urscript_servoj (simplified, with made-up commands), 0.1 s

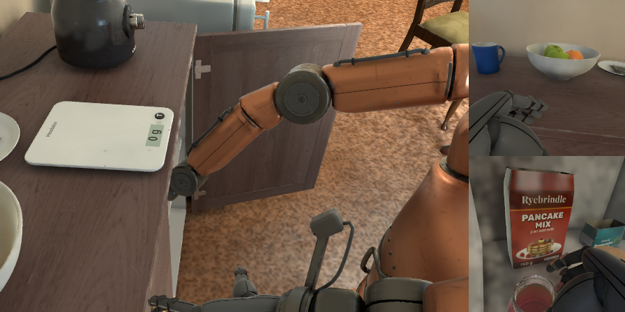R joints 24 94 0 44 1 -18 33, 698 -299 107, 53 40 -75, 60 -80 -1, 49, tips 13 -3 105, 13 82 105, 5 36 62, -8 33 56. L joints 7 31 4 127 -23 -33 50, 526 81 439, 28 -74 -62, -94 -34 -2, 81, tips 13 10 103, 18 -89 104, 3 -89 105, -11 -90 102. Torso joints 10. Camera 545 310 845, -13 -73 -67, -99 11 7
right: servoj([0.4187, 1.6357, -0.0046, 0.7766, 0.0230, -0.3103, 0.5708])
right: rq_move(99)
right: set_thumb([0.013, -0.003, 0.105])
right: set_index([0.013, 0.082, 0.105])
right: set_middle([0.005, 0.036, 0.062])
right: set_ring([-0.008, 0.033, 0.056])
left: servoj([0.1173, 0.5442, 0.0702, 2.2142, -0.4070, -0.5749, 0.8674])
left: rq_move(0)
left: set_thumb([0.013, 0.010, 0.103])
left: set_index([0.018, -0.089, 0.104])
left: set_middle([0.003, -0.089, 0.105])
left: set_ring([-0.011, -0.090, 0.102])
set_torso([0.010])

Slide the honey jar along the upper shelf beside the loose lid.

right: servoj([0.4225, 1.7067, -0.0033, 0.6535, 0.0204, -0.2604, 0.5698])
right: set_thumb([0.013, -0.003, 0.104])
